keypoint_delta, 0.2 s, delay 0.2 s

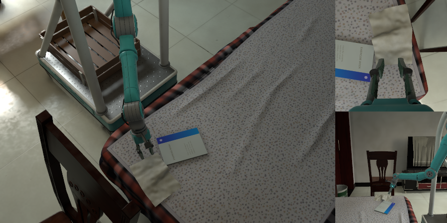R -95 1245 630, 18 93 -32, -88 1 -47, 36. Camera 1761, 0 82 57, 100 0 0

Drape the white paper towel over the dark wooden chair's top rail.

R498556496498500497497499498
